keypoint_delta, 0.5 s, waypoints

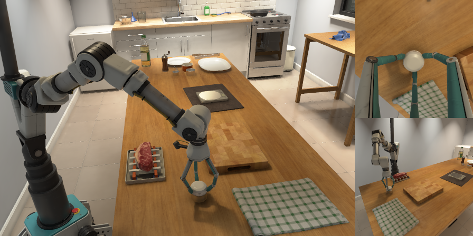R 48 732 817, 0 100 0, 81 0 59, 54, tips 0 -34 198, 29 16 198, -28 20 198. Base. Camera 783, -2 47 88, 100 4 0

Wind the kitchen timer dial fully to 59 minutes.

R500500500496499498503500503t500498500i501501500m497501500 B500500500
